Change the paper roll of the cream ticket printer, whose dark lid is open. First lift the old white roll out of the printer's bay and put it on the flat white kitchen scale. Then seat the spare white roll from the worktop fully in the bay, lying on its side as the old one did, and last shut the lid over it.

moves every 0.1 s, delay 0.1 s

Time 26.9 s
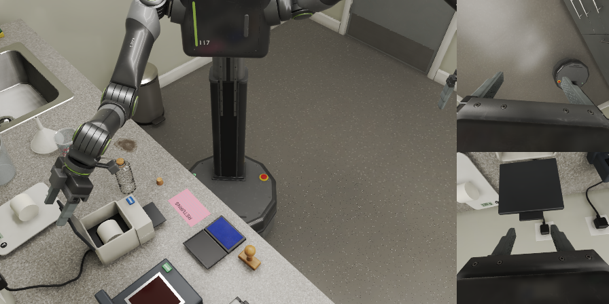C548 R393711385448576461560500420066e419698474 L651683447500600500400500505110e613614509

R516515514
R529507523
R533500527
R534506528
R532512527500500499500
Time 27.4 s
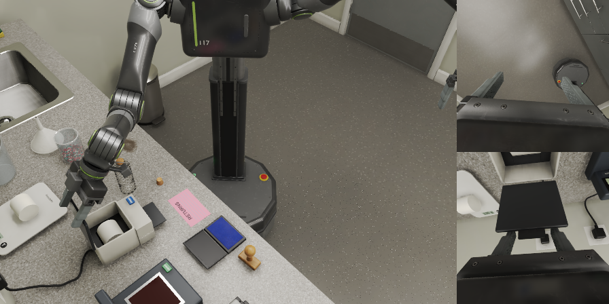C548 R401720391448576461560500420066e423708479 L651683448500600500400500505110e613614510

R530519525501500498500
R528525523
R523530519501500499500
R517531515501500499500
R511526510501500499500
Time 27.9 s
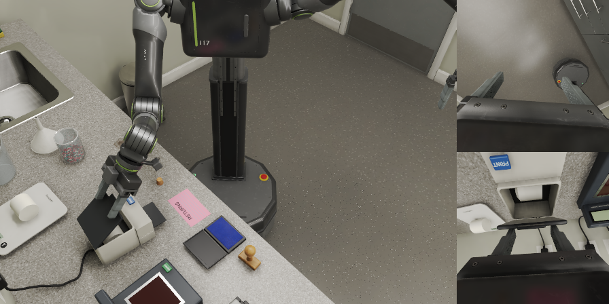C548 R417732403450578462560499420066e435723489 L651683447500600500400500505110e613614509

R507521507
R503515504
R501511503
R500509502
R500509502
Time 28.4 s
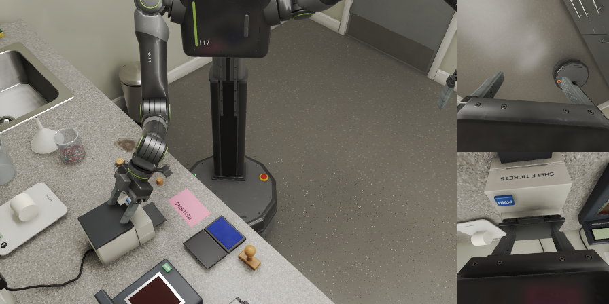C548 R421742406450578462560500420066e439728494 L651683447500600500400500505110e613614509

R500509502
hold
hold
hold
R501493503
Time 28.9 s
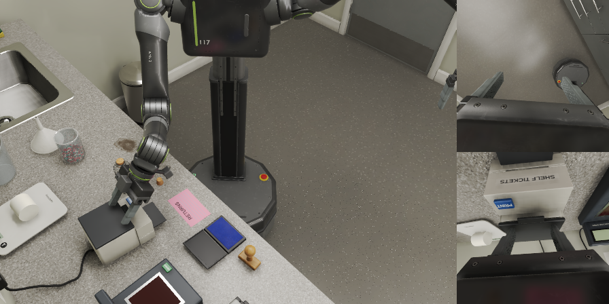C548 R421743406450577462560500420066e439728494 L651683448500600500400500505110e612614509

R503478505501501498540
R507461507500501499540
R512455511500500499540
R515457514500500500540
R515463514500500500540
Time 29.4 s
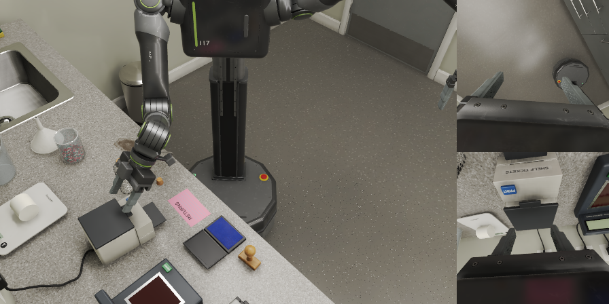C548 R424732408451579463560500420066e441725491 L651683447500600500400500505110e613614509

R511473511500500500536
R507481507
R502490504
R500497502
hold
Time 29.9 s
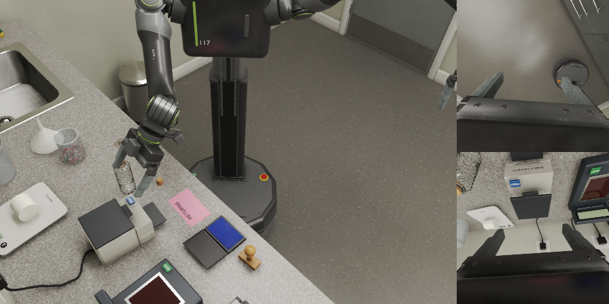C548 R431716413451578463560500420110e446721488 L651683447500600500400500505110e612614509

hold
hold
hold
hold
hold
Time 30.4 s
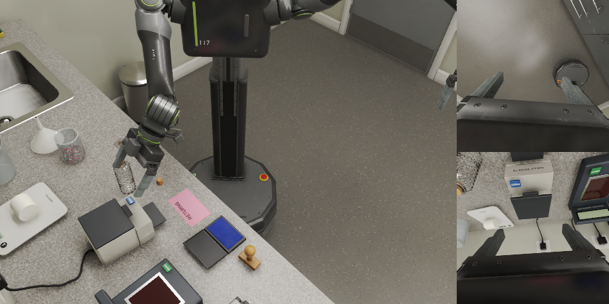C548 R431716413451579463560500420110e446721488 L651683447500600500400500505110e613614509

hold
hold
hold
hold
hold
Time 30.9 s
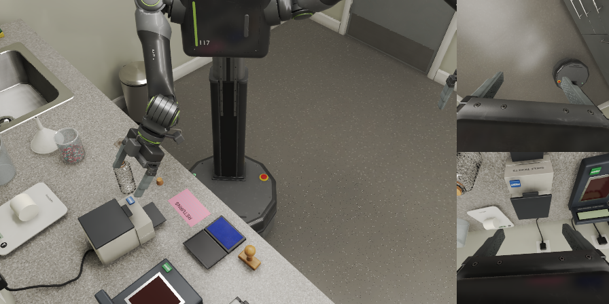C548 R431716413451579463560500420110e446721488 L651683447500600500400500505110e613614509

done
